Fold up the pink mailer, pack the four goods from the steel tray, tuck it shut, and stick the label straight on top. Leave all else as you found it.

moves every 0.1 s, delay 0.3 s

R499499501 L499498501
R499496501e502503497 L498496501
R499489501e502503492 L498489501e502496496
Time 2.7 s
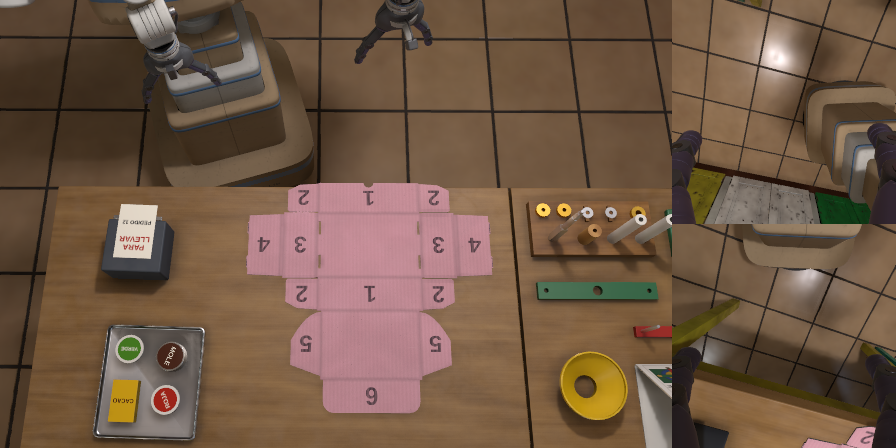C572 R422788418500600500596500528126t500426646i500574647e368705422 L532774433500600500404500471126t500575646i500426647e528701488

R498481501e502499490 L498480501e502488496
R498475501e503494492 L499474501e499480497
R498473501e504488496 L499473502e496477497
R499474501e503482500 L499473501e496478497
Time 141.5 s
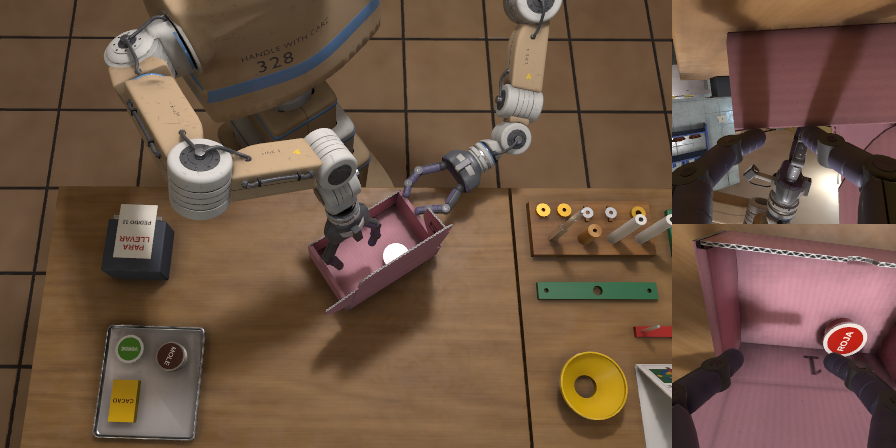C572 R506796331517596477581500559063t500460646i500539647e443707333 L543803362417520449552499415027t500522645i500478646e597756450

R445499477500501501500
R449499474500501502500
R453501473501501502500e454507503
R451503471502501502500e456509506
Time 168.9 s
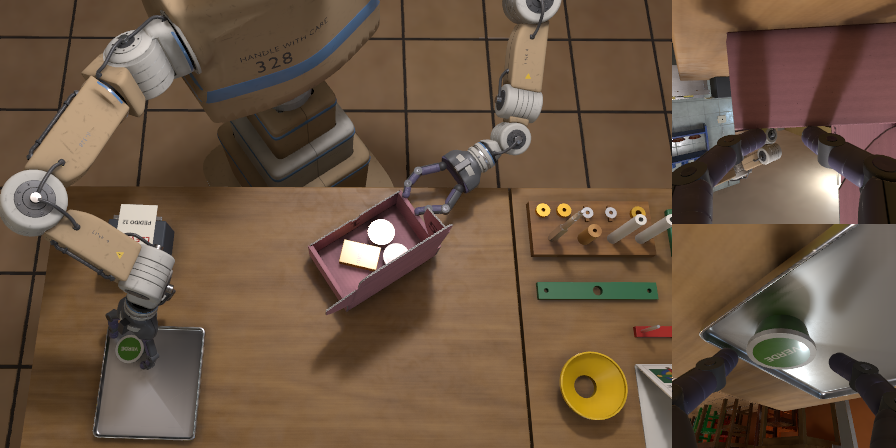C572 R400815288464585461574500433072t500455646i500544647e387724332 L543803362417520449552499415027t500522645i500478646e597755450

hold
hold
Rt500505500i500495500
hold
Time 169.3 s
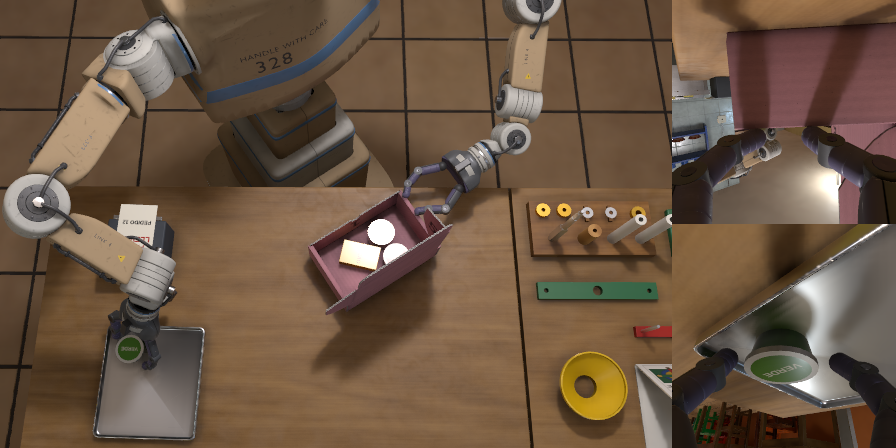C572 R400818288464585461574500433072t500455646i500544647e387725332 L543803362417520449552499415027t500522645i500478646e597756450

Rt500505500i500495500
Rt500505500i500495500
Rt500505500i500495500
Rt500505500i500495500
Rt500505500i500495500
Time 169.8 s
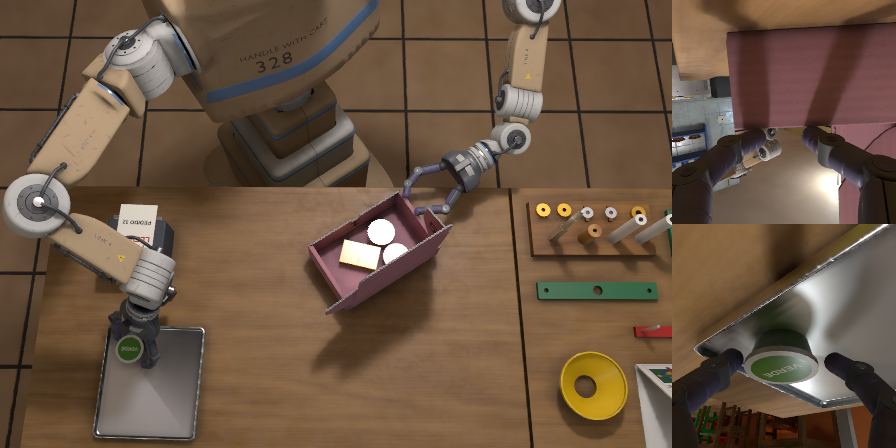C572 R400818288464585461574500433062t500461646i500539647e387725332 L543803362417520449552499415027t500522645i500478646e597756450

Rt500505500i500495500
Rt500505500i500495500
Rt500503499i500496499
Rt500505499i500491498
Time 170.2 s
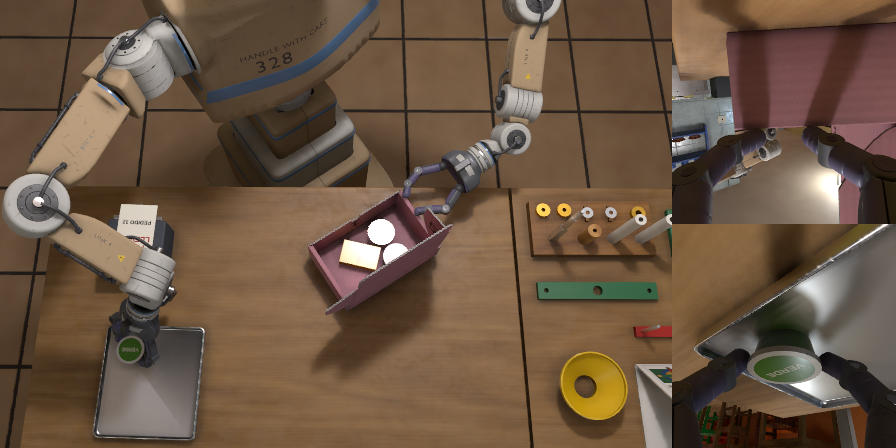C572 R400818288464585461574500433051t500467646i500534647e387725332 L543803362417520449552499415027t500522645i500478646e597756450

Rt500508498i500486497
hold
Rt500510498i500486497
hold
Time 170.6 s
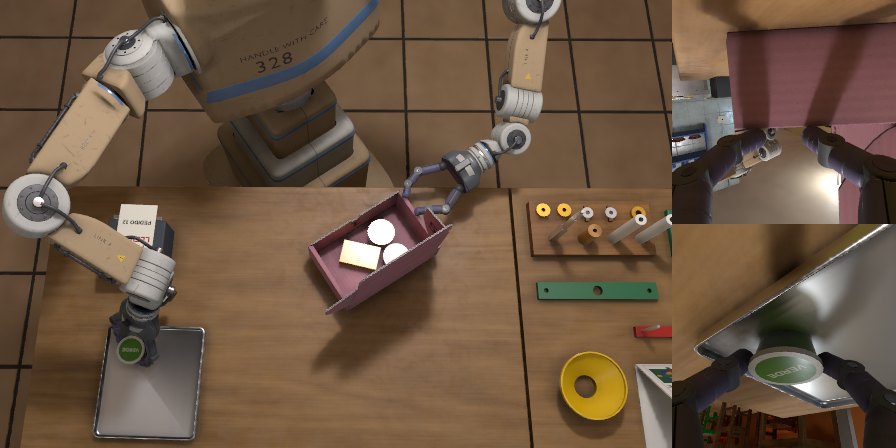C572 R400818288464585461574500433047t500468646i500532647e387725332 L543803362417520449552499415027t500522645i500478646e597756450

hold
R500487501
R501477501
R501475502
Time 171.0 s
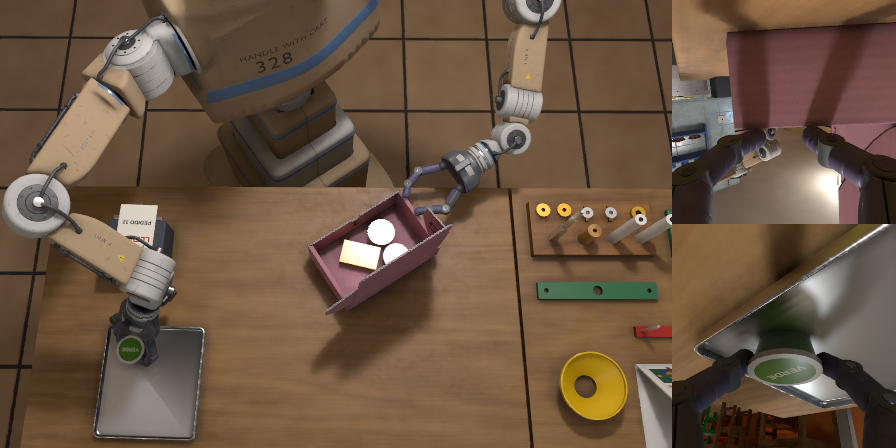C572 R400818288464585461574500433045t500469646i500531646e387725332 L543803362417520449552499415027t500522645i500478646e597756450

R503477503
R511481506500499500500
R521484510500498500500e517486494
R532485515500497500500e528480491
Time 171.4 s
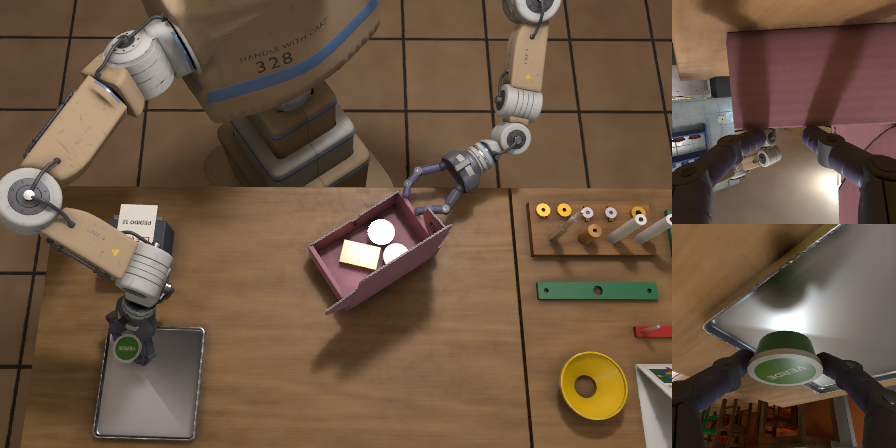C572 R400810288465585460574500433045t500470646i500531646e384722333 L543803362417520449552499415027t500522645i500478646e597756450

R541485520500496500500e538476490
R548487524501496501500e549475490
R554488526501495500500e561472494
R559489527501494500500e568470501
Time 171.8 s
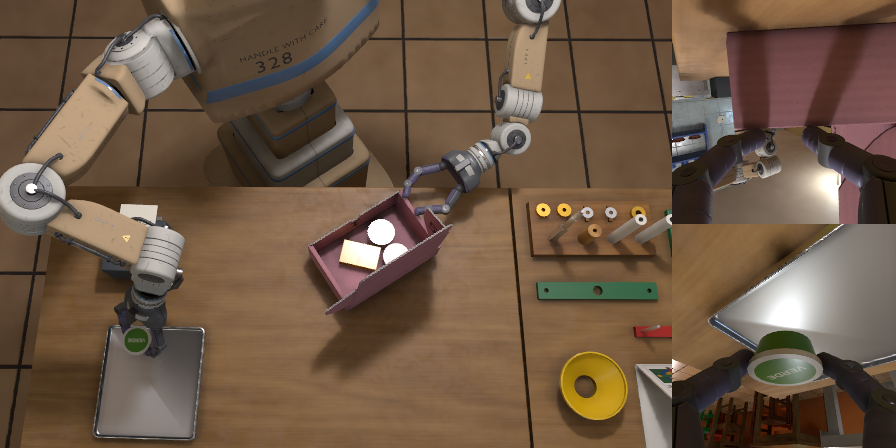C572 R411803293467585459577499436045t500470646i500531646e395714330 L543803362417520449552499415027t500522645i500478646e597756450

R563489528500493500500e569477506
R565491529500492500500e569482513
R565493528501492499500e563487518
R565495526501491499500e557494520
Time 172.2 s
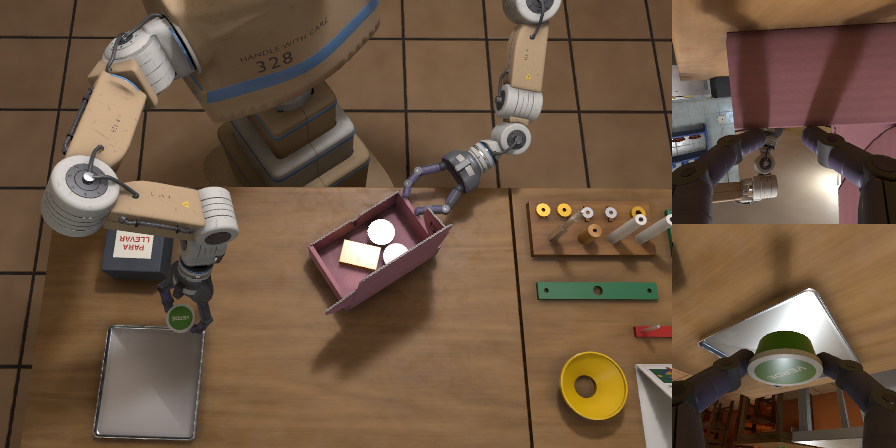C572 R435798304469584456582500442045t500470646i500531646e423703330 L543803362417520449552499415027t500522645i500478646e597756450

R561496523501491500500e552496524
R557497519501490500500e546496527
R555498515500489499500e538500524
R554500508500486499500e531506519
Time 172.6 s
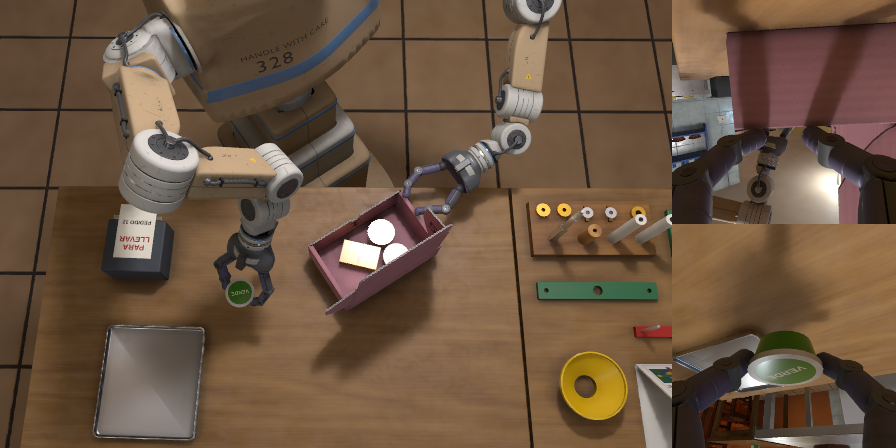C572 R463796315475585453588500453045t500470646i500531646e448698340 L543803362417520449552499415027t500522645i500478646e597756450

R555500503500483499500e526510515
R554500502500483499500e523513513
R551501503500486499500e523515514
R544507505500491499500e525518517
